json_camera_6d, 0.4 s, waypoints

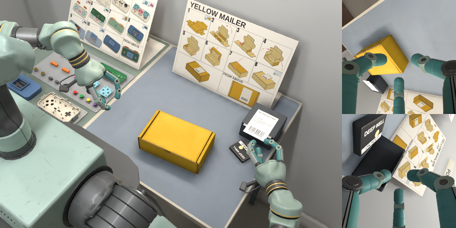R 280 101 1114, -10 -68 73, -2 -73 -68, 30, tips 0 -23 147, 20 12 146, -20 12 146. L -199 -43 1129, 43 73 53, -76 -3 65, 43, tips 0 30 146, 26 -15 147, -25 -15 146. Base. Camera 1015, 0 -63 -78
{"right": {"position": [0.280, 0.101, 1.114], "rotation": [-0.994, 0.086, -0.060, -0.022, -0.730, -0.683], "gripper": 0.030, "thumb": [0.000, -0.023, 0.147], "index": [0.020, 0.012, 0.146], "middle": [-0.020, 0.012, 0.146]}, "left": {"position": [-0.199, -0.043, 1.129], "rotation": [-0.490, 0.685, -0.540, -0.758, -0.028, 0.652], "gripper": 0.043, "thumb": [0.000, 0.030, 0.146], "index": [0.026, -0.015, 0.147], "middle": [-0.025, -0.015, 0.146]}, "base": [0.000, 0.000, 0.000]}

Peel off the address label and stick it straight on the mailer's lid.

{"right": {"position": [0.280, 0.099, 1.118], "rotation": [-0.995, 0.083, -0.059, -0.021, -0.731, -0.682], "gripper": 0.030, "thumb": [0.000, -0.023, 0.147], "index": [0.020, 0.012, 0.146], "middle": [-0.020, 0.012, 0.146]}, "left": {"position": [-0.202, -0.045, 1.132], "rotation": [-0.464, 0.690, -0.556, -0.769, -0.002, 0.640], "gripper": 0.027, "thumb": [0.000, 0.021, 0.144], "index": [0.014, -0.008, 0.143], "middle": [-0.015, -0.008, 0.143]}, "base": [0.000, 0.000, 0.000]}
